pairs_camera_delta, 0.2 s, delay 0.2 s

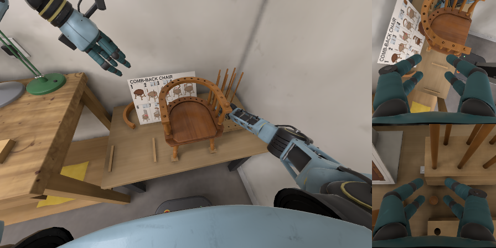R 199 -92 873, -15 -12 98, 98 -17 13, 36, tips 19 -26 131, 19 26 131, -19 26 131, -19 -26 131. L -205 -187 382, 42 32 85, 49 71 -51, 42, tips 18 29 131, 19 -29 131, -19 -29 131, -19 29 131. Base. Head -8 54. Camera 716, 0 -58 -81

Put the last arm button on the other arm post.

R: position x=-1 y=+18 z=+25 rotation rx=-0.1 ry=-0.3 rz=-0.4 grip=+1 thumb thumb_x=+0 thumb_y=+0 thumb_z=+0 index index_x=+0 index_y=+0 index_z=+0 middle middle_x=+0 middle_y=+0 middle_z=+0 ring ring_x=+0 ring_y=+0 ring_z=+0 | L: position x=+0 y=+0 z=+0 rotation rx=-0.1 ry=+0.0 rz=+0.0 grip=+1 thumb thumb_x=+0 thumb_y=+1 thumb_z=+0 index index_x=+0 index_y=+0 index_z=+0 middle middle_x=+0 middle_y=-1 middle_z=+0 ring ring_x=+0 ring_y=+0 ring_z=+0 | base forward=+0 left=+0 turn_left=+0.0
